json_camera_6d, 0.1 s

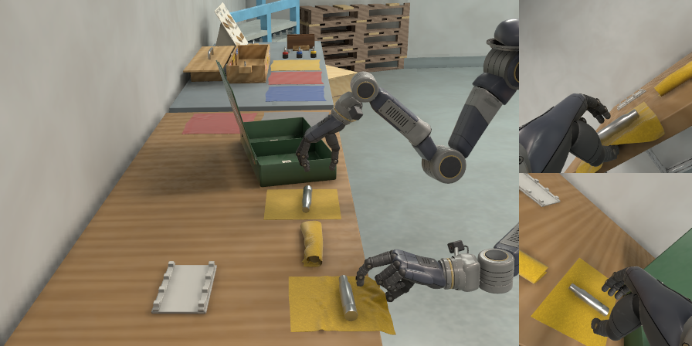R 159 -19 1574, 4 92 38, -100 1 8, 50, tips 15 14 124, 21 79 126, 4 79 125, -12 80 122, -28 81 109. L 223 230 1182, -74 61 28, 67 69 26, 45, tips 15 -17 125, 24 -77 125, 7 -77 125, -10 -40 66, -21 -40 59. Base. Camera 1542, -4 -92 -38
{"right": {"position": [0.159, -0.019, 1.574], "rotation": [-0.064, 0.383, -0.922, -0.997, 0.014, 0.075], "gripper": 0.050, "thumb": [0.015, 0.014, 0.124], "index": [0.021, 0.079, 0.126], "middle": [0.004, 0.079, 0.125], "ring": [-0.012, 0.080, 0.122], "little": [-0.028, 0.081, 0.109]}, "left": {"position": [0.223, 0.230, 1.182], "rotation": [0.035, -0.384, 0.923, 0.672, 0.692, 0.263], "gripper": 0.045, "thumb": [0.015, -0.017, 0.125], "index": [0.024, -0.077, 0.125], "middle": [0.007, -0.077, 0.125], "ring": [-0.010, -0.040, 0.066], "little": [-0.021, -0.040, 0.059]}, "base": [0.000, 0.000, 0.000]}

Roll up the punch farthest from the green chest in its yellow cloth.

{"right": {"position": [0.159, -0.019, 1.574], "rotation": [-0.064, 0.383, -0.922, -0.997, 0.015, 0.075], "gripper": 0.050, "thumb": [0.015, 0.015, 0.124], "index": [0.021, 0.079, 0.126], "middle": [0.004, 0.079, 0.125], "ring": [-0.012, 0.080, 0.122], "little": [-0.027, 0.081, 0.109]}, "left": {"position": [0.226, 0.231, 1.182], "rotation": [0.035, -0.385, 0.922, 0.672, 0.692, 0.263], "gripper": 0.036, "thumb": [0.015, -0.022, 0.125], "index": [0.024, -0.073, 0.125], "middle": [0.007, -0.072, 0.125], "ring": [-0.010, -0.040, 0.066], "little": [-0.021, -0.040, 0.060]}, "base": [0.000, 0.000, 0.000]}
